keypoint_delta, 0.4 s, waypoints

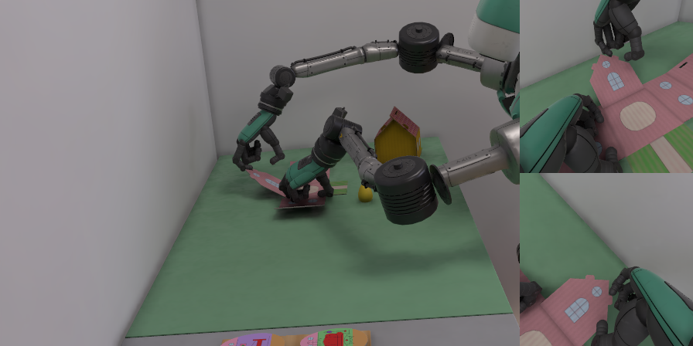R -57 544 1955, 15 99 -4, -97 14 -17, 26, tips 16 18 107, 16 75 106, 6 43 74, -9 40 66, -21 39 60. L 41 597 1853, 9 92 37, 98 0 -22, 26, tips 18 -18 106, 16 -74 107, 6 -43 75, -10 -40 66, -21 -39 60. Base. Camera 1375, -3 27 96, 99 12 0

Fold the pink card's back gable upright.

R509493501500499495509499497t500500500i500495501m500500500r500500500l500500500 L499506500505500498497500500t501500500i499496502m500500500r500500500l500500500 B500500500
